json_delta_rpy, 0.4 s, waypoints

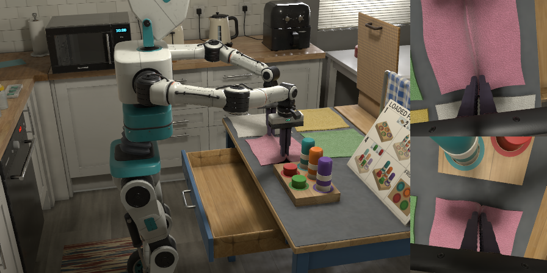R 566 -196 900, 1 0 -100, -100 -2 -1, 5. L 567 -1 901, 0 -11 -99, -100 -1 0, 5. Base. Camera 3 -1851 1776, 13 90 -42, 99 -16 -3

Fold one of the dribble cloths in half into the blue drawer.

{"right": {"position": {"x": -0.4, "y": 0.2, "z": 32.0}, "grip": 0.05}, "left": {"position": {"x": -1.0, "y": 0.1, "z": 31.4}, "rotation": {"roll": 0.0, "pitch": 0.1, "yaw": 0.0}, "grip": 0.05}}
